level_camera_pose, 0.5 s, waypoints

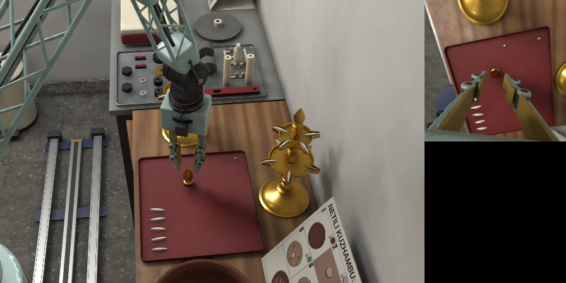R -50 1176 1001, 0 100 0, 98 0 -21, 44. Camera 1283, 1 74 68, 100 -2 0
R487794500500600500598500479044

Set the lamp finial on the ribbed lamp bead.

R488812500500600500598500479044
